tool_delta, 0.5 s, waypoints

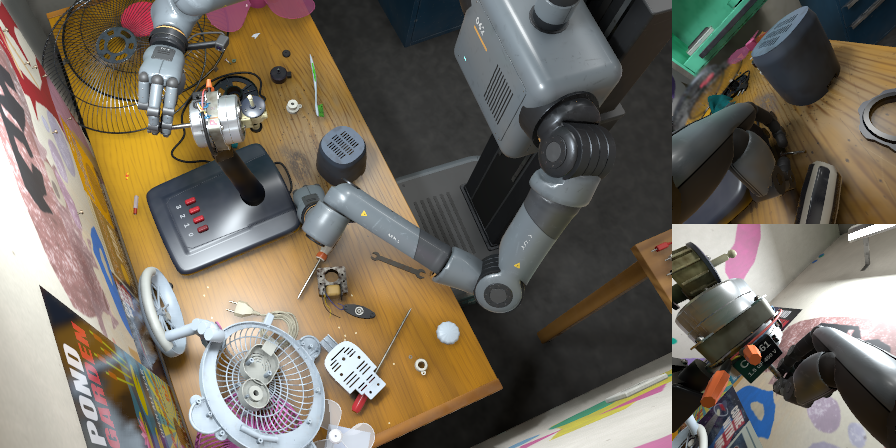R -255 987 576, -14 58 -80, 4 -81 -59, 1, tips 17 39 123, 24 56 124, 6 57 124, -14 43 56. L 4 1385 588, -1 100 0, 31 1 -95, 4, tips 18 -32 107, 25 -61 109, 6 -44 75, -13 -40 67. Base. Camera 1384, 3 93 38, 100 -4 0

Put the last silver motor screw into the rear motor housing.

R500500498500500500499t505527487i499484493m500488495r500500500 L502501501500500500496t500495501i500508501m500500499r500500500 B500500500
